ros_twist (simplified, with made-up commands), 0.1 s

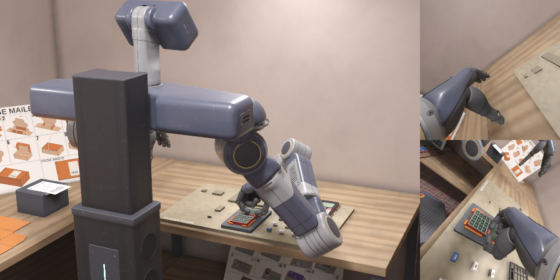R 409 -102 32, 0 4 -100, 1 100 4, 5, tips 18 33 107, 18 62 108, 7 43 74, -10 41 66, -22 40 60. L 467 251 161, 26 0 -97, -97 0 -26, 96, tips 15 12 123, 21 -106 124, 4 -106 125, -13 -107 122, -28 -104 102. Base. Camera -1191 -782 760, 86 44 -28, 45 -89 -2

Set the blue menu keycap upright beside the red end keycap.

right_twist: {linear: {x: -0.001, y: 0.000, z: 0.023}, angular: {x: 0.00, y: 0.00, z: 0.00}}
right_gripper: {position: 0.005}
right_thumb: {thumb_x: 0.000, thumb_y: 0.000, thumb_z: 0.000}
right_index: {index_x: 0.000, index_y: 0.000, index_z: 0.000}
right_middle: {middle_x: 0.000, middle_y: 0.000, middle_z: 0.000}
right_ring: {ring_x: 0.000, ring_y: 0.000, ring_z: 0.000}
right_little: {little_x: 0.000, little_y: 0.000, little_z: 0.000}
left_twist: {linear: {x: 0.000, y: 0.000, z: 0.000}, angular: {x: 0.00, y: 0.00, z: 0.00}}
left_gripper: {position: 0.096}
left_thumb: {thumb_x: 0.000, thumb_y: 0.000, thumb_z: 0.000}
left_index: {index_x: 0.000, index_y: 0.000, index_z: 0.000}
left_middle: {middle_x: 0.000, middle_y: 0.000, middle_z: 0.000}
left_ring: {ring_x: 0.000, ring_y: 0.000, ring_z: 0.000}
left_little: {little_x: 0.000, little_y: 0.000, little_z: 0.000}
cmd_vel: {linear: {x: 0.000, y: 0.000}, angular: {z: 0.00}}
